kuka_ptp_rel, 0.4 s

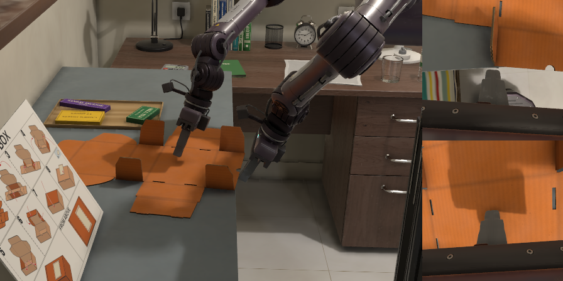R joints 66 11 -102 66 -43 -22 144, 558 32 30, 32 20 -93, -7 -97 -24, 0. L joints 61 62 -114 120 -14 -46 111, 381 185 47, 45 -11 -88, -8 -99 9, 0. Torso joints 832. Base. Camera 349 1621 739, 7 -92 -39, -100 -9 2

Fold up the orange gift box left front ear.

R: PTP_REL {A1 -3.07, A2 -3.57, A3 -0.97, A4 -8.21, A5 3.52, A6 2.36, A7 -3.80}
L: PTP_REL {A1 -0.49, A2 -1.73, A3 0.35, A4 -2.85, A5 -0.10, A6 0.44, A7 -0.08}
